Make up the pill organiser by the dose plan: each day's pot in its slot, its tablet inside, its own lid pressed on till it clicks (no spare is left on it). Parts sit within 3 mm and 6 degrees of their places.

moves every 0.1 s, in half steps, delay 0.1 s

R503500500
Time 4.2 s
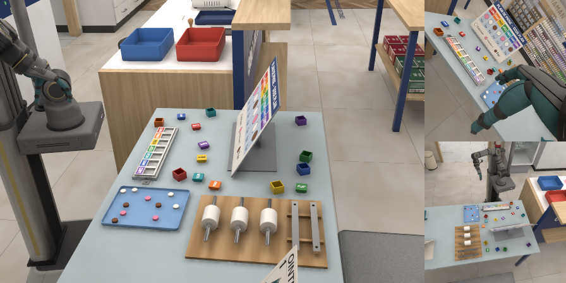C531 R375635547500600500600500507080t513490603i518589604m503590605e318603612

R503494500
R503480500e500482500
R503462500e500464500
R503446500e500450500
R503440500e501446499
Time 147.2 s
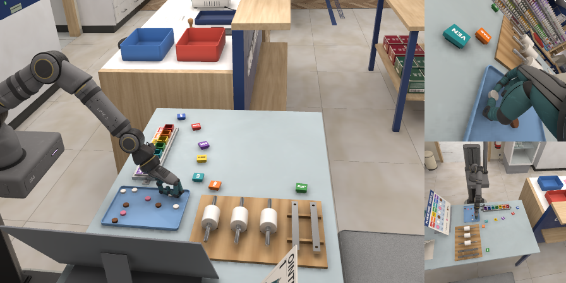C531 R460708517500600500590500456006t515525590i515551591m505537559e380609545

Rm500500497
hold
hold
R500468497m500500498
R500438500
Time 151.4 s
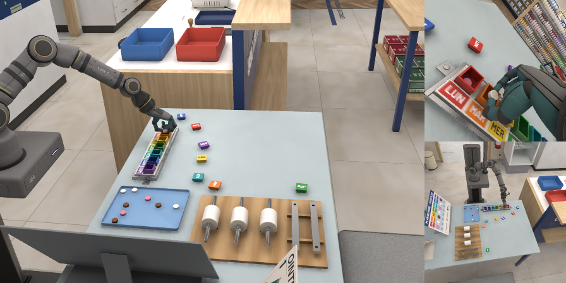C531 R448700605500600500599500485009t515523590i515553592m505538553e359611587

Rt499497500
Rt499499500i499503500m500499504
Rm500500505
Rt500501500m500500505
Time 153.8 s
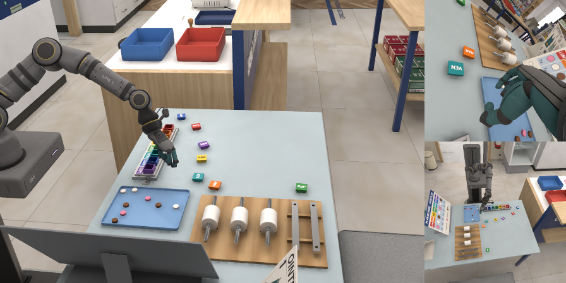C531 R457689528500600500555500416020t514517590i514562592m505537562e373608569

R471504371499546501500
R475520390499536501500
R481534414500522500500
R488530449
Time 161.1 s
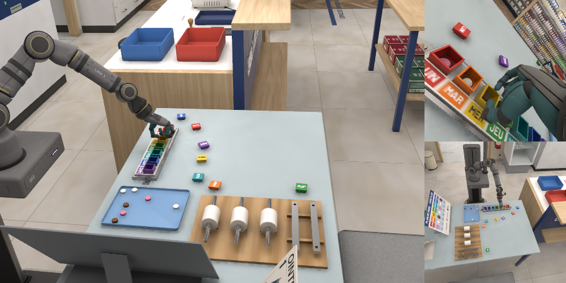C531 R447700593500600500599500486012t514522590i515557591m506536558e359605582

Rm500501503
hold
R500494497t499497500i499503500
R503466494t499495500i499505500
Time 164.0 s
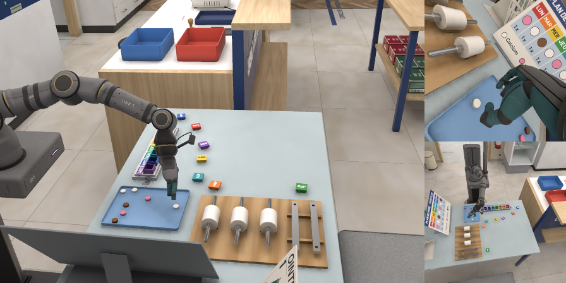C531 R465694503500600500507500400020t514517590i514562591m506537563e388628551

R499542499501500499500t500503500i500498500
R499558499t500502500m500500499
R499560499t500504499i500496499m500500498
R499552499t500499500i500499500m499500500
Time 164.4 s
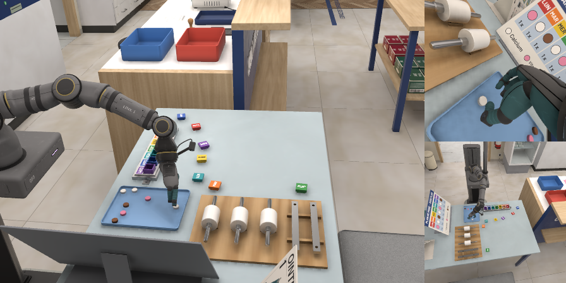C531 R465703503500600500507500400017t514519590i514560591m506537562e388633551

R499540499t500502500i500498500m500500499
R499524499t500500501i500500501m500500501
Rt500501500i500498500
Ri500501500
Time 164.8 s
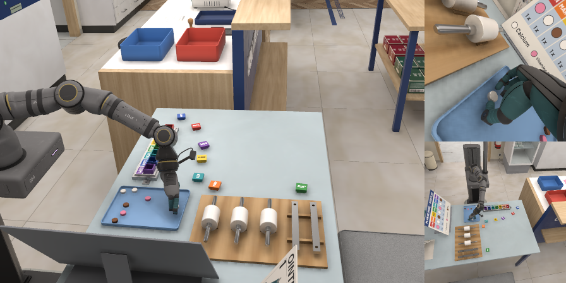C531 R465708502500600500507500400015t514520591i514559591m505537562e389636551

Rt500502500i500498500
Rt501504500i500496500
Rt501504500
Rt501504500i501496501
Ri500496501
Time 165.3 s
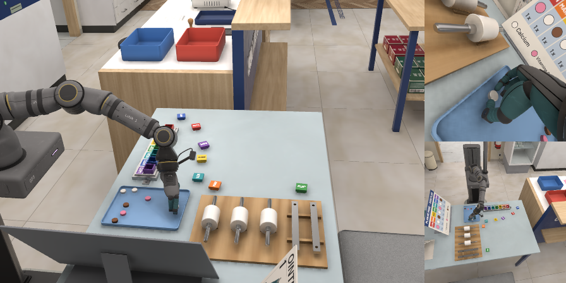C531 R465708502500600500507500400010t514523590i515555591m505537562e389636551

Rt500502500i500495500
R500500500t500502500i500495500
Rt500500499i500498499
Rt500502498i500497498m500500498
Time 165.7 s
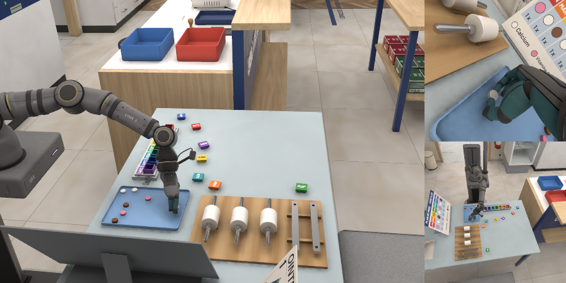C531 R465708502500600500507500400007t514524591i515552592m505537562e389636551

Rt501505497i501495497m500500497
Ri501496498
Rt501506498i501494498m500500497
Rm500500497
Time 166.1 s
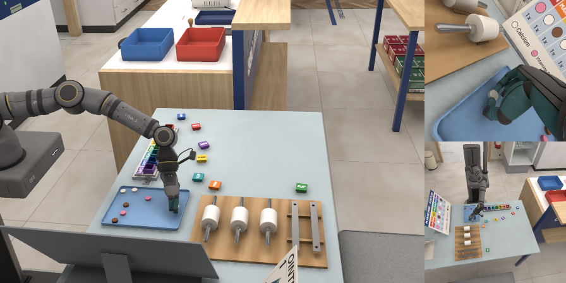C531 R465708503500600500507500400006t515525590i515551591m505537560e389636551

hold
Rm500500497
hold
R499494499
R499466499m500500498
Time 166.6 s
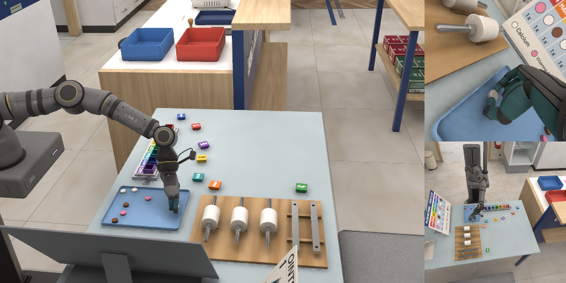C531 R465708503500600500507500400006t515525590i515551592m505537555e389636551

R500434503500498500500
R495412521500492500500
R487410545500486500500m500501498
R478436580500476500500
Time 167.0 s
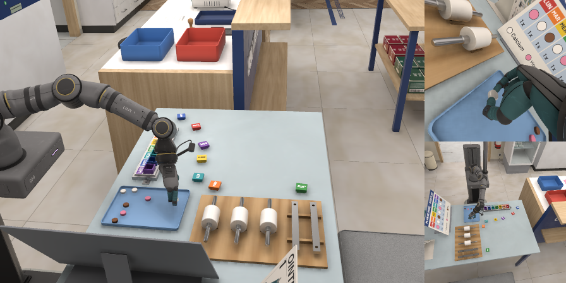C531 R465699503501600500508500400006t515525590i515551592m505537554e388629552

R472468605500468500500
R468492622499464501500
R466498626500462503500
R465500627500462503500
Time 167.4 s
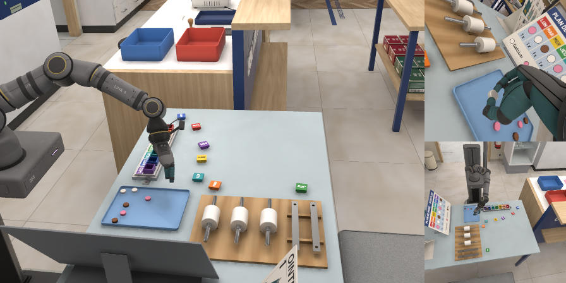C531 R460691523501600500528500404006t515525590i515551592m505538552e377615568

R465500627501462501500
R465500627500462500500
R466500626500462500500
R466500626500460500500
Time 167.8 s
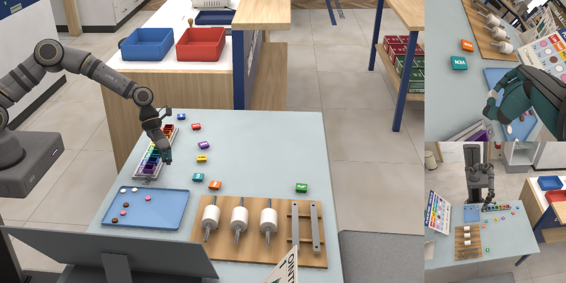C531 R454691546501600500550499414006t515525590i515551592m505538552e367609578

R466500626501460501500
R468500625501456501500
R468504619501454501500
R473520601500466500500
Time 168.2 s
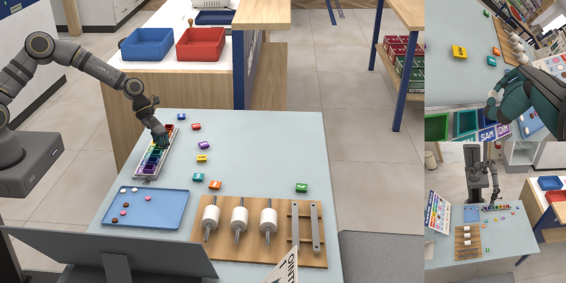C531 R448691569500600500571500429006t515525590i515551592m505538552e358605583

R478534577500482500500
R488532543
R495518518
hold
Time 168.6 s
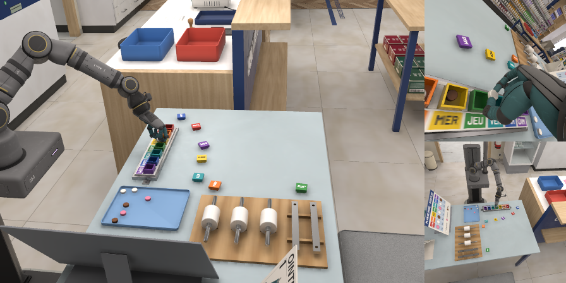C531 R445696582500600500579499438006t515525590i515551592m505538552e356608587

hold
hold
R499508499501500501500
R499518499
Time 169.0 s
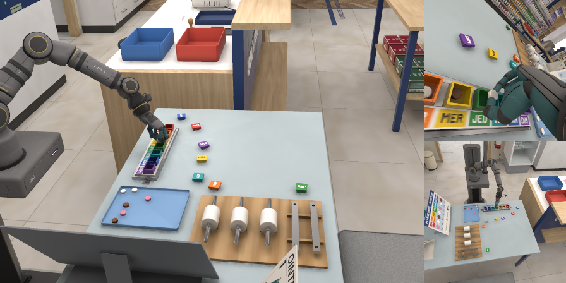C531 R445697582500600500579500438006t515525590i515551592m505538552e356608587

R499522499
R499518499t500504499i501495498
Rt500501499i500498499
R501504499t500499500i500501500
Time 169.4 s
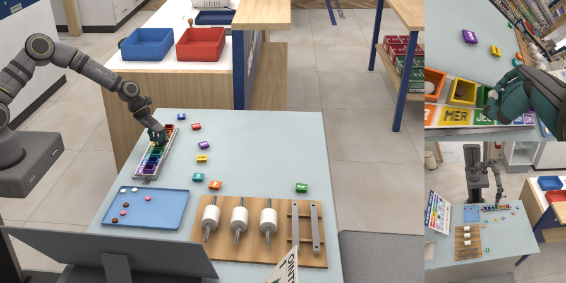C531 R444700582500600500579500438006t515525590i515551592m505538552e357610588

Rt500498500
Rt500497500i500502500
Rt500497500i500502499
R500498497t499497500i499503500
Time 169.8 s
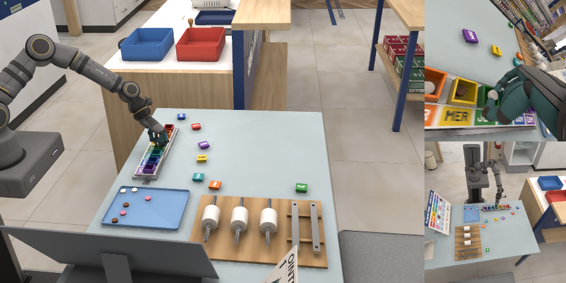C531 R445700582500600500579500438010t515522590i515553592m505538552e357610588

Rt499499500i499504500m500499503
Rm500498506
Ri500502500m500499507
Rm500499506
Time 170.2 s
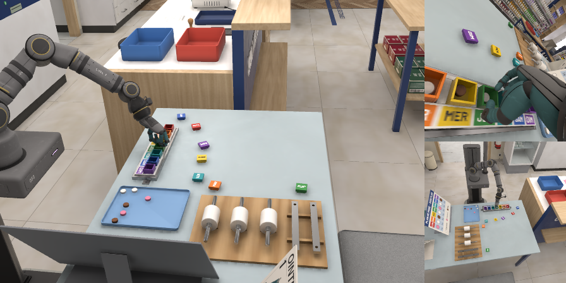C531 R445700582500600500579500438013t514521590i514557592m505536557e357610588

Rm500500504
Rm500500503
hold
R500494497t500497501i500503500
R500470497t499495501i499505500
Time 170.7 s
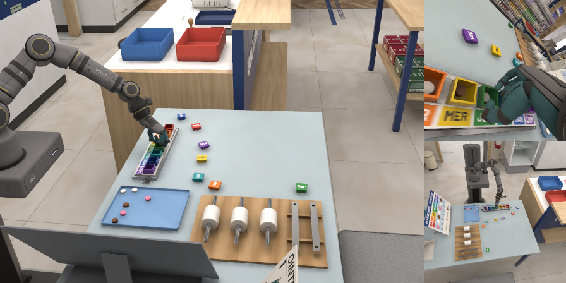C531 R445700582500600500579500438013t514521590i514557592m505536562e357610588

R503444489t500496500
R512436459500502500500
R522448426500504500500
R527468399500506500500
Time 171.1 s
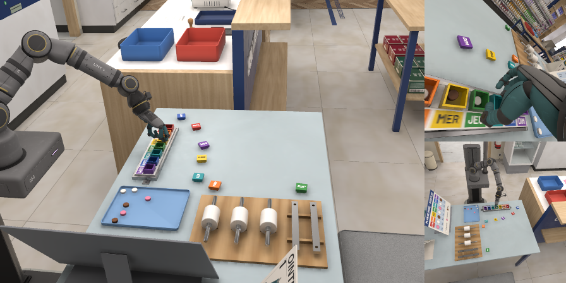C531 R446692578500600500578500438019t514517590i514562592m505536562e357604584

R525486385500506500500
R515496377499508501500
R505498376500512500500
R495498377500516500500
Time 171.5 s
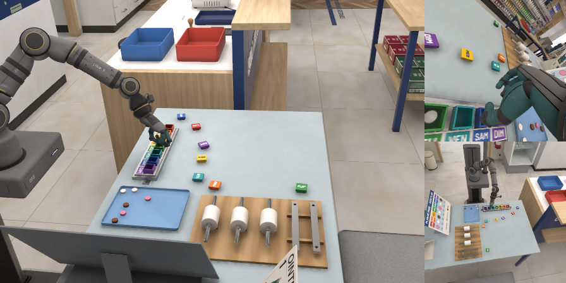C531 R449689558500600500575500434019t514517590i514562592m505536562e361601576

R488500378500520500500
R483500378500522500500
R481500376500522500500
R478500376500524500500
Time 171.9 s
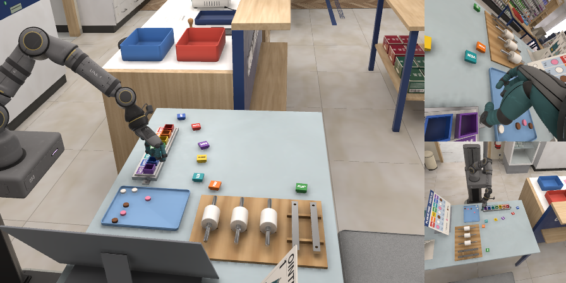C531 R447689537500600500567500426019t514517590i514562592m505536562e364599570

R478504382499524499500
R482520400499518499500
R486534426500510500500
R492530456
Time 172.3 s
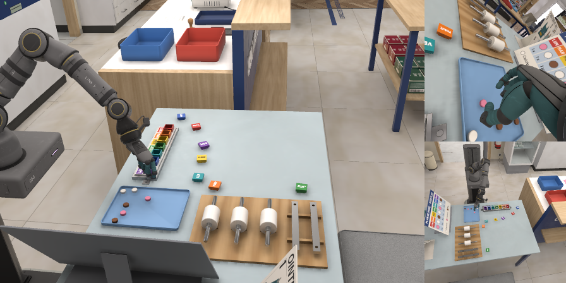C531 R443691517500600500557500418019t514517590i514562592m505536562e368600564

R495516480500502500500
hold
hold
R501498499
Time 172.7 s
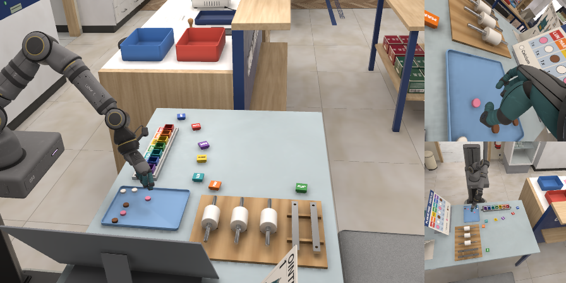C531 R442694514500600500556500417019t514517590i514562592m505536562e370601563

R501502499
R501520499
R501542499t500502500i500497500
R501556499i500497499
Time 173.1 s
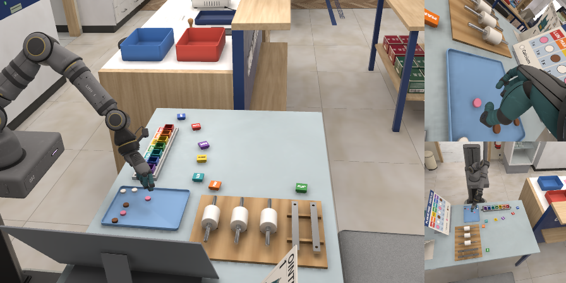C531 R443697514500600500556500417019t514517590i514562592m505536562e371602564

R499558499i500498500
R499550499500500500500i500498499
R499540499t500504499i500496499m500500498
R500524500t500499500i500499500m500501500
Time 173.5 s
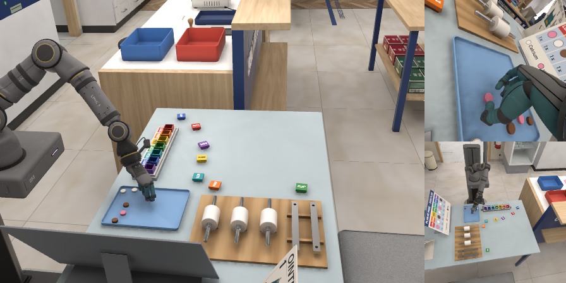C531 R443707514500600500556500417015t514520590i514559591m505536562e375608565

Rt500500501i500501500m500500501
Rt500499501i500502501
Rt500502500i500497500
R500500497t501505500
Ri501495500
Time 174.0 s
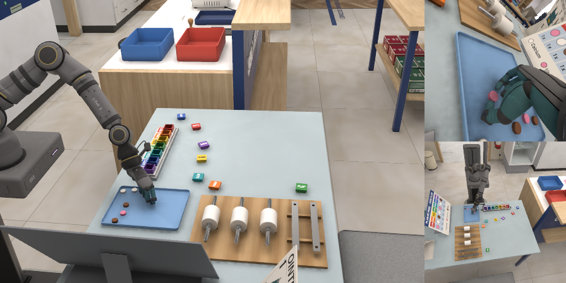C531 R443708514500600500556500417014t514520591i514558591m505536563e376609565

Ri501495500
Rt500502500
Ri500495500
Rt500498500i500499500
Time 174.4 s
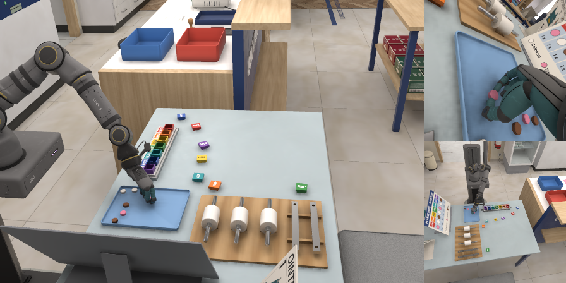C531 R443708513500600500556500417007t515524591i515553592m505536563e376609565

Rt500501499i500498499m500500499
Rt501504498i501496498m500500497
Rt501506497i501496497
Ri501494498m500500497
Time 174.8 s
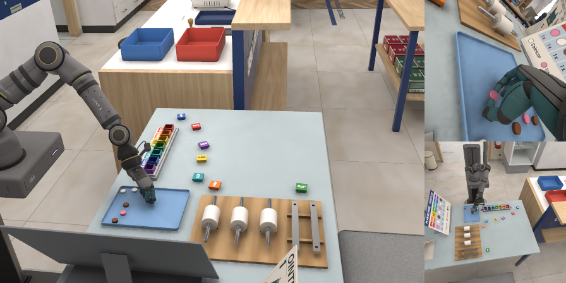C531 R443708513500600500556500417007t515524590i515551591m505536562e376609565

Rt500506498m500500497
hold
Rm500500497
Ri501494497
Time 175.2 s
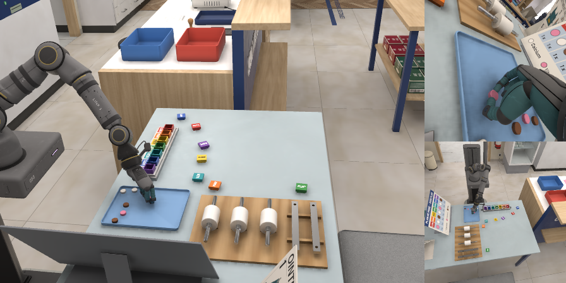C531 R443708513500600500556500417006t515525590i515551592m506536558e376609565

hold
R500494500m500500497
R500466500
R500434503500498500500
R499412520500492500500
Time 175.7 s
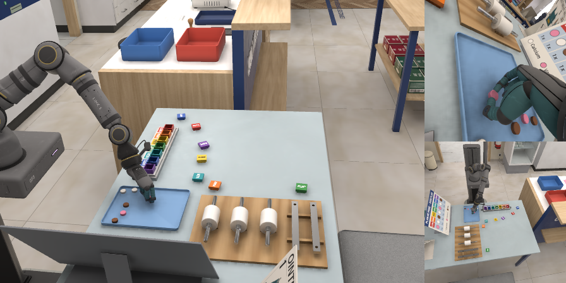C531 R443705514500600500556500417006t515525590i515551592m506536554e374606564

R500412544500482500500m500501499
R499438579500468500500
R501470608499454501500
R502492626500446503500
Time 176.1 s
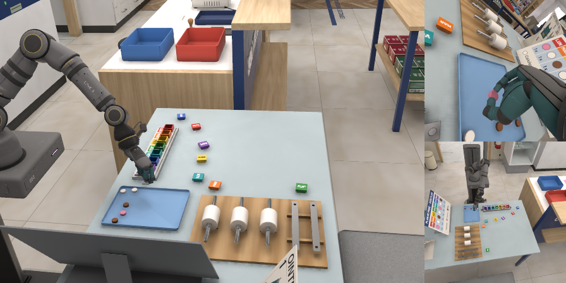C531 R443692523500600500567500425006t515525590i515551592m506537553e365597566

R502498632501444501500
R503498633501444501500
R502500632500444500500
R500502627500440500500
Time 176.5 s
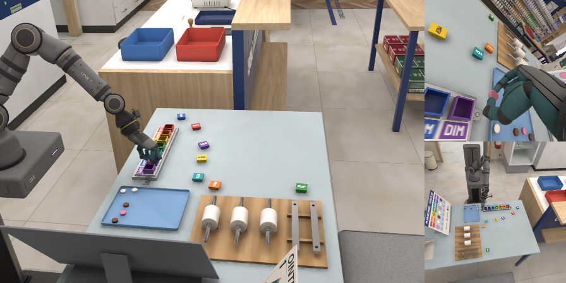C531 R443691546500600499588500452006t515525590i515551592m506537553e359594568

R501506619501438499500
R500520598503454500500
R501534575503474500500
R500532544
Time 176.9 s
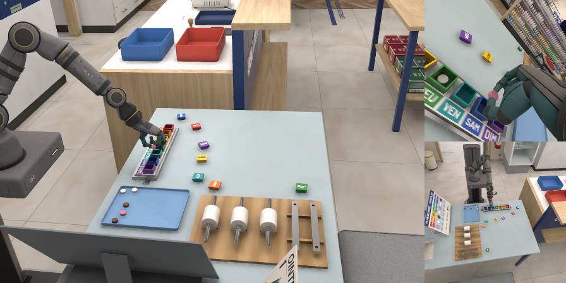C531 R444693567500600499599500483006t515525590i515551591m506537553e360594568

hold
R500504503
hold
hold
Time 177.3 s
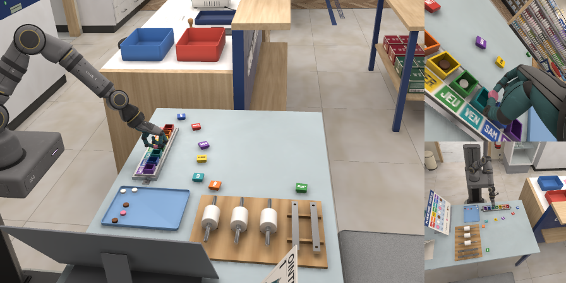C531 R444696571500600500599500485006t515525590i515551591m506537553e360596570

hold
R500498497500498500500
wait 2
R500500497
hold
